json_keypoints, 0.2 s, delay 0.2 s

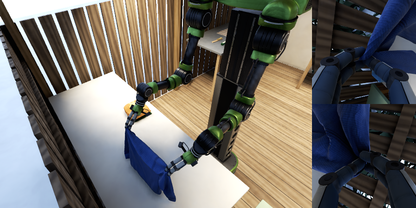R 712 -129 303, 84 38 -39, 24 39 89, 0, tips 0 -5 145, 12 2 147, -12 6 147. L 710 237 303, 89 -22 -39, -42 -12 -90, 0, tips 0 5 145, 12 -6 147, -12 -4 147. Base. Camera 1004 590 1134, -43 -62 -66, -79 61 -5
{"right": {"points": [611.2, -175.2, 349.6, 709.6, -133.3, 294.3, 714.3, -125.5, 312.1], "thumb": [0.0, -4.9, 144.8], "index": [11.5, 1.7, 147.2], "middle": [-11.5, 6.4, 147.3]}, "left": {"points": [602.8, 263.1, 349.8, 705.8, 235.6, 293.9, 714.3, 237.9, 311.8], "thumb": [0.0, 4.9, 145.5], "index": [11.5, -5.7, 147.3], "middle": [-11.5, -3.7, 146.8]}, "base": [0.0, 0.0, 0.000]}

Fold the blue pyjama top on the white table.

{"right": {"points": [583.1, -172.1, 315.1, 677.9, -133.7, 251.5, 684.1, -125.7, 268.8], "thumb": [0.0, 18.6, 130.5], "index": [11.5, -18.1, 135.9], "middle": [-11.5, -14.8, 135.9]}, "left": {"points": [575.8, 261.1, 315.2, 674.7, 235.5, 251.3, 684.4, 237.5, 268.7], "thumb": [0.0, -20.3, 129.9], "index": [11.5, 15.7, 135.9], "middle": [-11.5, 16.5, 135.9]}, "base": [0.1, 0.0, 0.000]}
